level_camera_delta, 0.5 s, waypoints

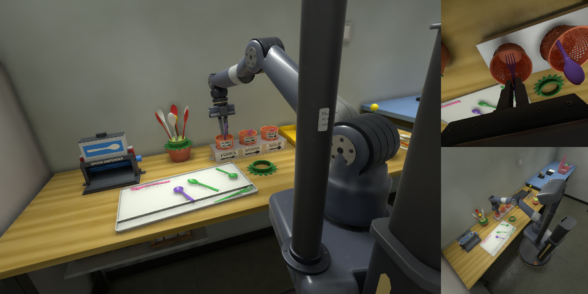R -13 342 961, 5 97 -23, 97 1 25, 8. Base. Camera 468, -4 39 92, 100 9 0

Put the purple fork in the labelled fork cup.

R499529507494500498509 B500500500
